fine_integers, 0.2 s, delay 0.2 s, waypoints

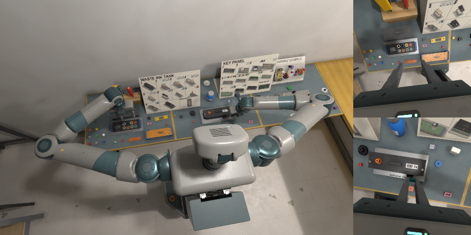R 409 -309 88, 14 8 -99, 1 -100 -8, 19. L 436 372 261, 1 0 -100, 2 -100 0, 62. Base. Camera -25 138 1265, 38 -5 -92, -16 -99 -1
40895,-30941,8765,-30553,-99,-2216,1893,43619,37233,26115,31389,314,86,6184,0,0,0

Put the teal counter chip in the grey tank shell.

41297,-29456,8791,-30451,-69,-2372,0,43567,37150,26169,31424,185,179,6184,1,35,9
